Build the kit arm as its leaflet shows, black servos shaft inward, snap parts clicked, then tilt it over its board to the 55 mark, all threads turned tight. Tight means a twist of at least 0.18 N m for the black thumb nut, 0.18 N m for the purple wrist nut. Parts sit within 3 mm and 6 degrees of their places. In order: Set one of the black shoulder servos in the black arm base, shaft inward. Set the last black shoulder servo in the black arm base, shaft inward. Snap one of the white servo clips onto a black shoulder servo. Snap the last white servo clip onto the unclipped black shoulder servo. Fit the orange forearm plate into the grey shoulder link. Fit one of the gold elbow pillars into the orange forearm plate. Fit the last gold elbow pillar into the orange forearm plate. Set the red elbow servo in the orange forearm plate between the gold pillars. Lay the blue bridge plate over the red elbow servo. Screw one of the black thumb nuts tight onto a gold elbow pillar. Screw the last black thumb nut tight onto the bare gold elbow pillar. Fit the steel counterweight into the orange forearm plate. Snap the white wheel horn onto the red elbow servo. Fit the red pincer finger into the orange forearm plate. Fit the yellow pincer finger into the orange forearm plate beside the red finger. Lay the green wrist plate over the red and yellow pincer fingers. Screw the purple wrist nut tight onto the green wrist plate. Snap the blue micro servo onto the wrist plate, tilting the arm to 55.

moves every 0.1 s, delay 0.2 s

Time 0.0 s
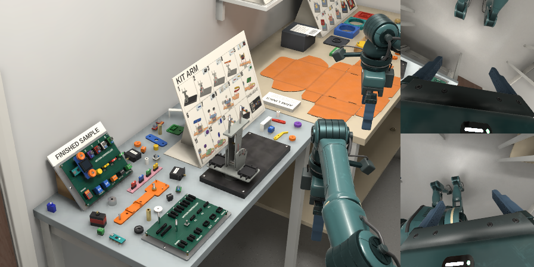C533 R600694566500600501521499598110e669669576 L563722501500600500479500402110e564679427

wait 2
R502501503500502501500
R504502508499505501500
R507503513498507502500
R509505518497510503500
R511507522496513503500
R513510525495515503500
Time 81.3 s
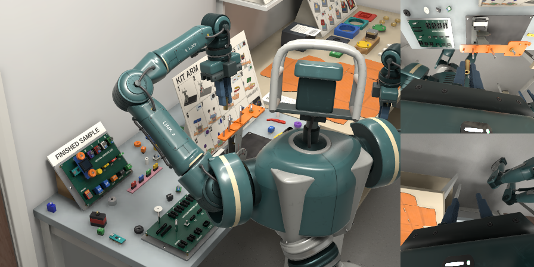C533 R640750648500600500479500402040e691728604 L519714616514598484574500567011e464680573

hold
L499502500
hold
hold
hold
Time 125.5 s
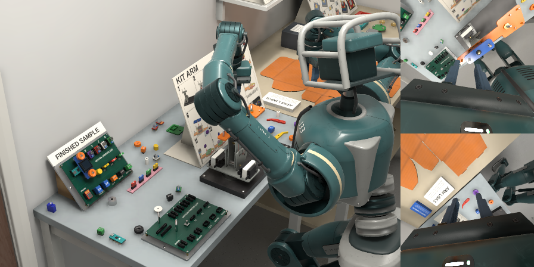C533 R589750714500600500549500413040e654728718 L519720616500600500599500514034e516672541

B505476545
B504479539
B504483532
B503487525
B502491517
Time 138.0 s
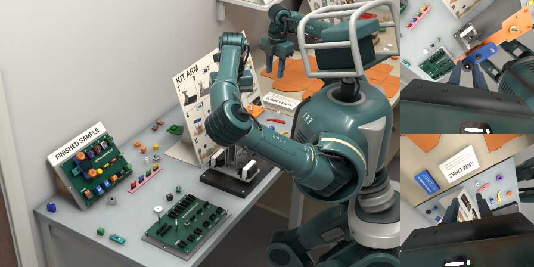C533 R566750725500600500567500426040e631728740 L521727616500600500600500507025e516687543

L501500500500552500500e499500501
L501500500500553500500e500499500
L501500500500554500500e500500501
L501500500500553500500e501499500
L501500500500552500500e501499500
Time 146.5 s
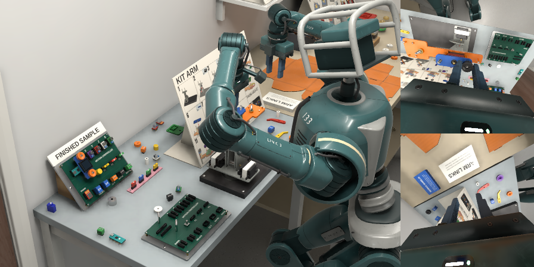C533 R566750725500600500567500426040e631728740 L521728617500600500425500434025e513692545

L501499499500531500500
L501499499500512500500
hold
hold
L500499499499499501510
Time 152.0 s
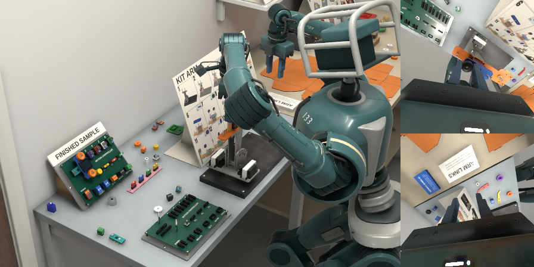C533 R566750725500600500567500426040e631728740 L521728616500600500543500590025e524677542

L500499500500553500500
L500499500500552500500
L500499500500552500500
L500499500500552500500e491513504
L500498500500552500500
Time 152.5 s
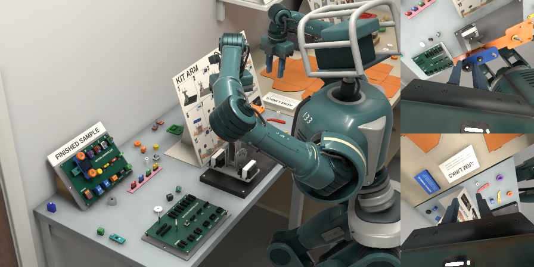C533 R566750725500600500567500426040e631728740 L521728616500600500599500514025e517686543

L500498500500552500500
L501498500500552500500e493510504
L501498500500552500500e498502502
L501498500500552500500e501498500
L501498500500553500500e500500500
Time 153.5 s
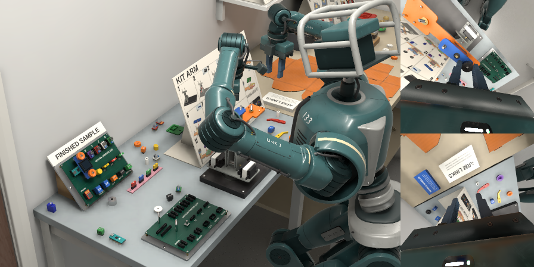C533 R566750725500600500567500426040e631728740 L521728616500600499475499403025e513691545

L501498500500552500500e498503501
L501498499500552500500
L501498499500549500500e493512504
L500498499500531500500
L500498499500512500500
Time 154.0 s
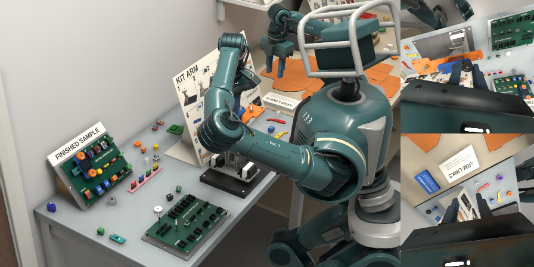C533 R566750725500600500567500426040e631728740 L521728616500600499406500466025e511695546

hold
hold
L500498499500499500510
L500498499500499500507
hold
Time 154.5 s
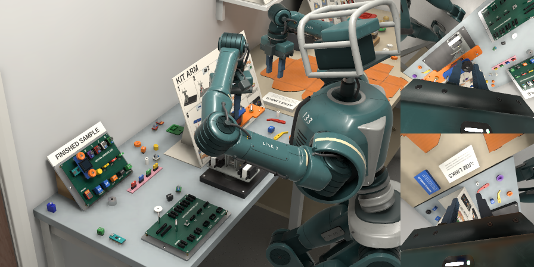C533 R566750725500600500567500426040e631728740 L521728616500600499401500485025e511696546

hold
L500501500500496500500
L501500500500478500500
L501500500500459500500e507487496
L500500501500450500500
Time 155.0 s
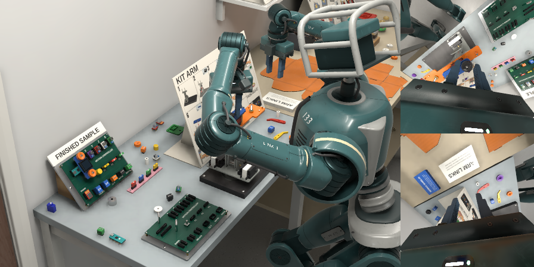C533 R566750725500600500567500426040e631728740 L521728616500600500403500477032e511695546

L500500500500448500500
L500500500500448500500e511485495
L500500500500448500500
L500499500500448500500
L500500500501448500500e512484496
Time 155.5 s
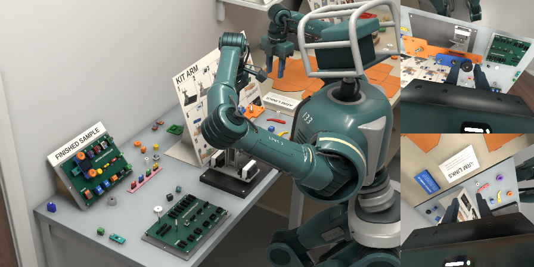C533 R566750725500600500567500426040e631728740 L521728616500600499461499408032e517687544

L500500500501447500500
L500500500500448500500
L500500500500448500500e514484499
L500500500500448500500
L500500500500448500500e516484500
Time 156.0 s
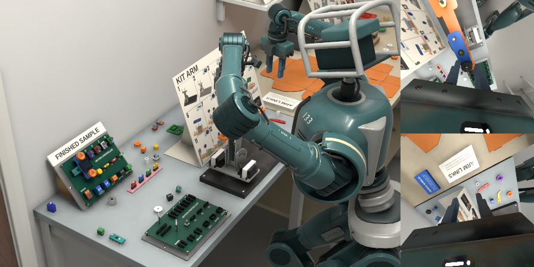C533 R566750725500600500567500426040e631728740 L521728616500600499555499416032e523678542

L500500501500448500500
L500500500500448501500
L500500500500448501500e518484502
L500500500500447500500
L500500500500448500500e521484504
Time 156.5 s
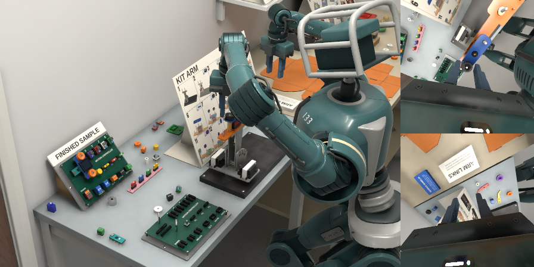C533 R566750725500600500567500426040e631728740 L521728616500600499600500499032e532670543

L499500500500448500500
L500500500500448501500e509493502
L500499500501448501500e500499499
L500500500500448500500e499501499
L500500500500448500500e500500500
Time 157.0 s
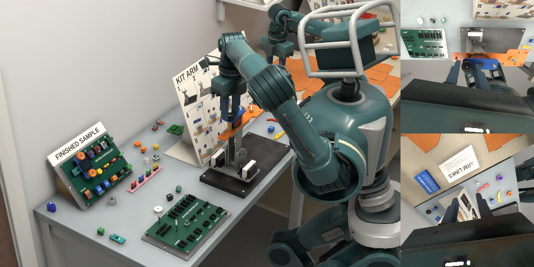C533 R566750725500600500567500426040e631728740 L521727616500600499556501583032e539665544

L500500500500448500500e502499501
L500500500500448500500e500500500
L500500500500447500500e499501500
L500500500500448500500e499500499
L500500500500451500500e501499500
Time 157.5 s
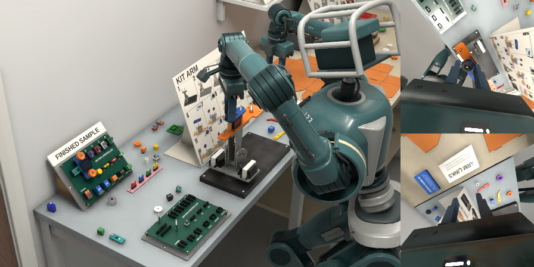C533 R566750725500600500567500426040e631728740 L521727616500600499463501593032e539665544

L500500500500469500500
hold
L500500500
L500500500500500500482
hold
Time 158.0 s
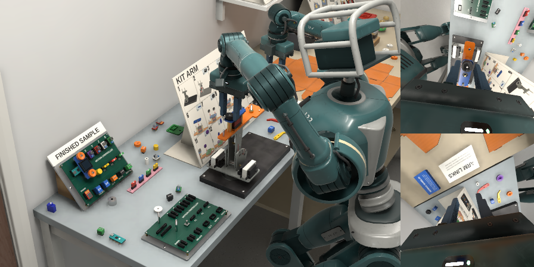C533 R566750725500600500567500426040e631728740 L521727616500600499419501558032e540664545

hold
hold
L500500500500504500500
L500500500500522500500
L500500500500542500500
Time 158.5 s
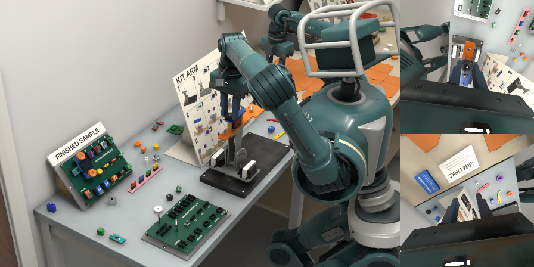C533 R566750725500600500567500426040e631728740 L521727616500600499419501559025e539664545

L500500500500551500500
L500500500500551500500
L500500500500552500500
L500499500500552500500
L500499500500553500500
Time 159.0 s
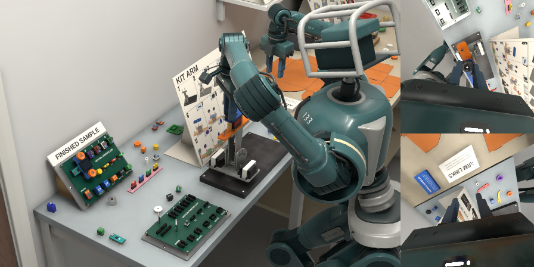C533 R566750725500600500567500426040e631728740 L521728616500600499486501599025e529673542

L500499500500553500500e486514500
L500499500500552499500
L500499500500552500500
L500499500500552500500
L500499500500552500500e490513502
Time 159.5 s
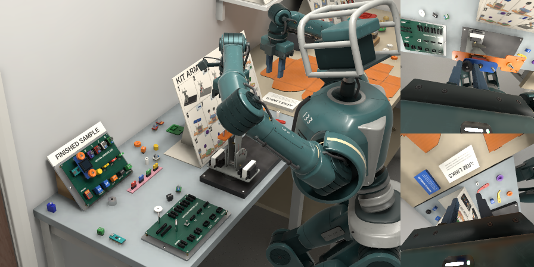C533 R566750725500600500567500426040e631728740 L521728616500600499575501566025e521681542

L500499500500553500500
L500499500500552500500
L500499500500552500500
L500499500500552500500e492512504
L500499500500553500500e498503502
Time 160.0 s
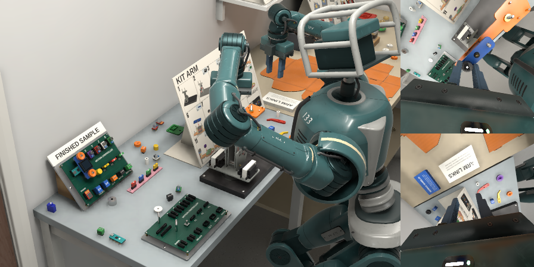C533 R566750725500600500567500426040e631728740 L521728616500600500597500475025e514690544

L500499500500552500500e498503501
L500499500500552500500e500500501
L501499500500552500500e501499500
L501499500500552500500e501498500
L501498500500553500500e499501501
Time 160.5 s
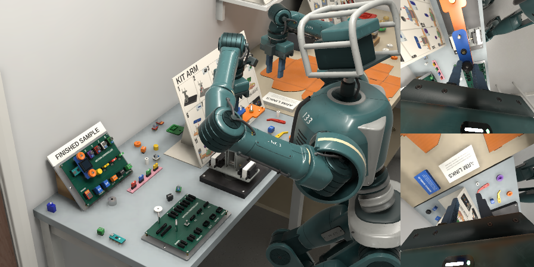C533 R566750725500600500567500426040e631728740 L521728616500600500533500406025e514691545

L500498500500552500500e500500501
L500498500500552500500e501498500
L500498500500553500500e500499500
L501498500500553500500
L500498500500553501500e493512505
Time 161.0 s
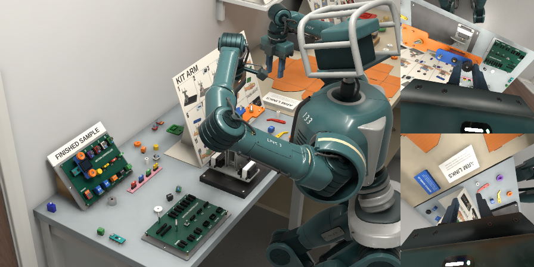C533 R566749725500600500567500426040e631728740 L521728616500600499440500420025e513691545

L500498500500548500500
L500498499500531500500
hold
hold
hold
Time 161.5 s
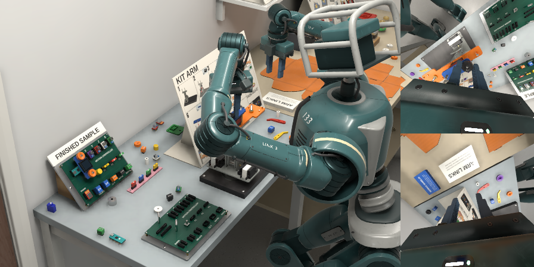C533 R566750725500600500567500426040e631728740 L521728616500600499401500484025e510697547

L500498500500500500510
L500498500500500500507
hold
hold
L500501500500488500500
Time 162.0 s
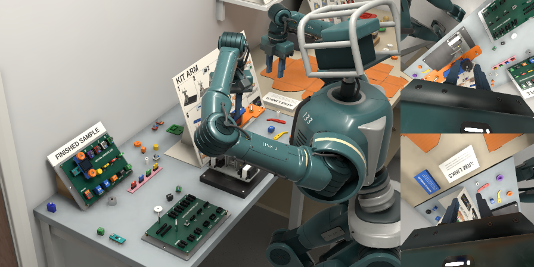C533 R566750725500600500567500426040e631728740 L521727616500600500401500484032e510696547

L501501500500467500500e506489495
L501500499500453500500
L500500499500448500500
L500500500500448500500e510485495
L500500501500448500500
